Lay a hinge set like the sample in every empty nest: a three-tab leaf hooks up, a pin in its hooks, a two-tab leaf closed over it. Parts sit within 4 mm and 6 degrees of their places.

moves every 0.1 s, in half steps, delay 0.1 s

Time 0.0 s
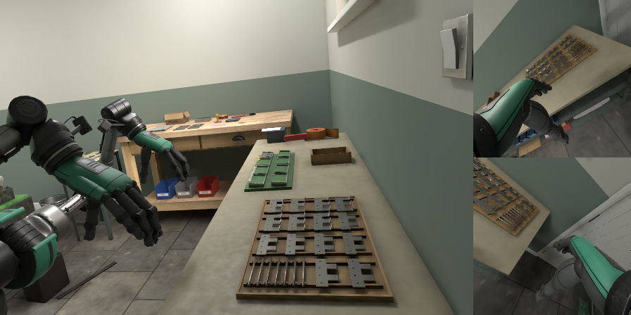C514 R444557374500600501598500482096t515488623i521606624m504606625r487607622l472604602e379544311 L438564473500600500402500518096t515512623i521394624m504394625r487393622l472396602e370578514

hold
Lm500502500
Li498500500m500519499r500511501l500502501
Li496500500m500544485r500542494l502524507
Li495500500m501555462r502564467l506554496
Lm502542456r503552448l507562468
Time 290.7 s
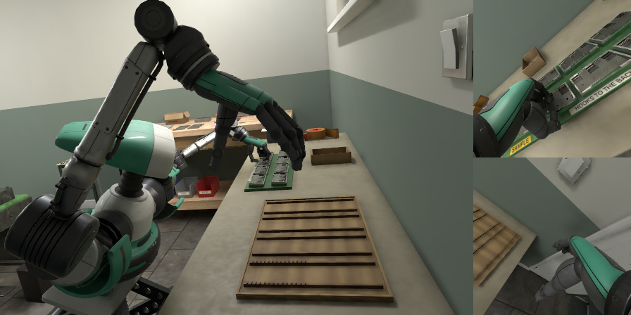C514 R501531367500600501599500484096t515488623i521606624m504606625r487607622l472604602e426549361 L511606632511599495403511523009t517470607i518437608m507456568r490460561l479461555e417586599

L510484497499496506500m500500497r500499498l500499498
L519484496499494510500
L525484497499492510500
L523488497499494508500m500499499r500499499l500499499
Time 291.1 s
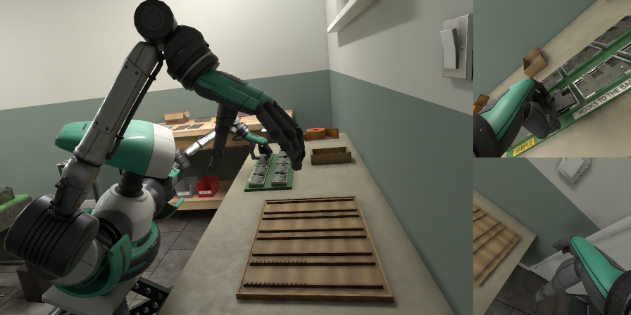C514 R501531367500600501599500484096t515488623i521606624m504606625r487607622l472604602e426549361 L513603632506600495402507520008t517470607i518437608m507456565r490459559l479460553e424585598

L514492498499496506500
L506496499
hold
hold
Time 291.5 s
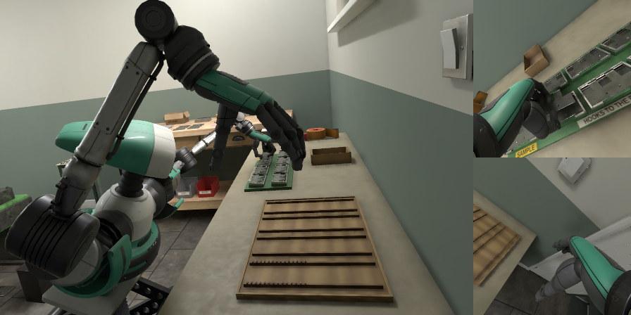C514 R501531367500600501599500484096t515488623i521606624m504606625r487607622l472604602e426549361 L516602631502600494402503517009t517470607i518437608m507455565r490459558l478459552e427585598

L492502501496496503500
L483506504489494509500
L481508504489496509500
L486510502491496505500
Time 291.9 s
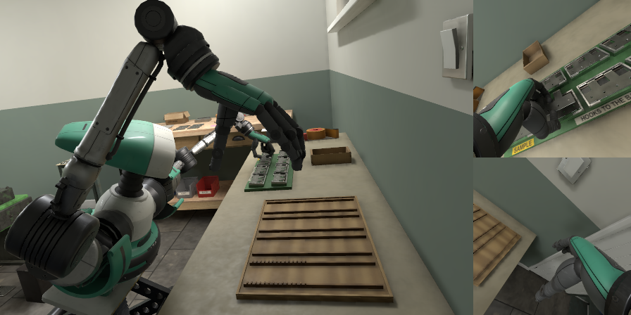C514 R501531367500600501599500484096t515488623i521606624m504606625r487607622l472604602e426549361 L513603631498599488401500515009t517470607i518437608m507455565r490459558l478459552e428585598

L490512503
L494512501
L498510500
L500506500
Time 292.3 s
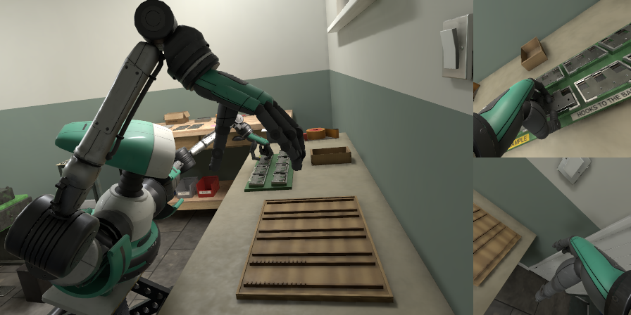C514 R501531367500600501599500484096t515488623i521606624m504606625r487607622l472604602e426549361 L512606632498599486401500513009t517470607i518437608m507455565r490459558l478459552e426585598

L500504500
hold
hold
hold
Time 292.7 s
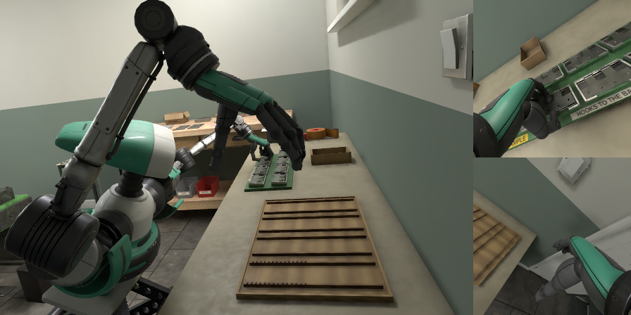C514 R501531367500600501599500484096t515488623i521606624m504606625r487607622l472604602e426549361 L512606632498599487401500513009t517470607i518438608m507455565r490459558l478459552e426585598

hold
L498498498
hold
L496498499
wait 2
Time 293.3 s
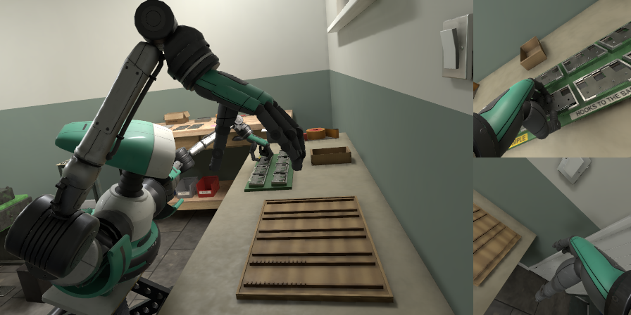C514 R501531367500600501599500484096t515488623i521606624m504606625r487607622l472604602e426549361 L512606631498599487401500513009t517470607i518437608m507455565r490459558l478459552e425585598

L500500500
hold
hold
hold
